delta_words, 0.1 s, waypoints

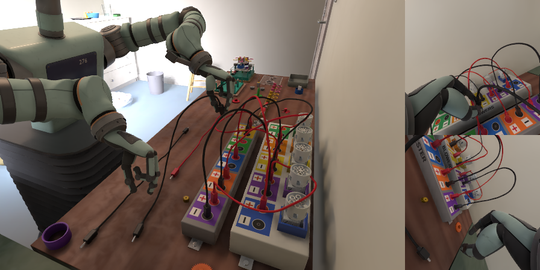R -120 316 338, 3 89 -45, 95 -16 -25, 12, tips 12 22 104, 13 57 105, 5 36 62. L 45 240 535, 6 88 -47, -93 21 29, 2, tips 13 -28 104, 13 -48 105, 6 -38 53. Base. Camera 437, -1 51 86, 100 1 0

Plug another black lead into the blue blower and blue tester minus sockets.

R left 7 down 37 tipnear 11 ccw 1 tipleft 7 open 1t500500500i500500500m500500500 L down 1 tipaway 0 close 2t501491497i501509497m500500500 B501500500
